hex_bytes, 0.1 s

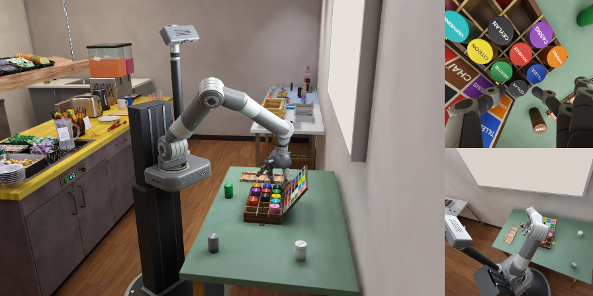R 249 769 1680, -6 99 10, -57 -11 82, 53, tips 0 -39 176, 30 113 167, 0 37 178, -30 106 171. Base. Camera 864, -1 33 95, 100 3 0

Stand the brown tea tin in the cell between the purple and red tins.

77485476A81F81E736A2E80080080080083A7CE8008008008008237E9800800800
